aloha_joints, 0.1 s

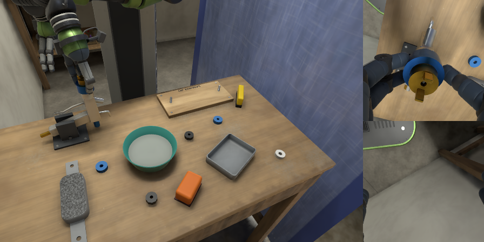R joints 0 -42 122 0 -110 0, 155 -222 106, 18 0 -98, 98 0 18, 126, tips 0 -75 146, 12 74 147, -12 74 147. L joints -50 3 99 -40 -98 -99, 394 -45 177, -1 0 -100, 79 62 -1, 34, tips 0 28 144, 12 -24 146, -12 -24 146. Torso joints 816. Camera 923 180 563, -71 6 -70, 3 100 6
[-0.869, 0.058, 1.726, -0.698, -1.709, -1.736, 0.27, 0.000, 0.028, 0.144, 0.012, -0.024, 0.146, -0.012, -0.024, 0.146, -0.006, -0.741, 2.135, 0.002, -1.915, 0.008, 1.00, 0.000, -0.075, 0.146, 0.012, 0.074, 0.147, -0.012, 0.074, 0.147, 0.816]

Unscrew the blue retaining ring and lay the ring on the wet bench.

[-0.865, 0.130, 1.638, -0.712, -1.940, -1.438, 0.16, 0.000, 0.020, 0.142, 0.012, -0.017, 0.145, -0.012, -0.017, 0.145, -0.008, -0.741, 2.136, 0.003, -1.915, 0.010, 1.00, 0.000, -0.075, 0.146, 0.012, 0.074, 0.147, -0.012, 0.074, 0.147, 0.816]
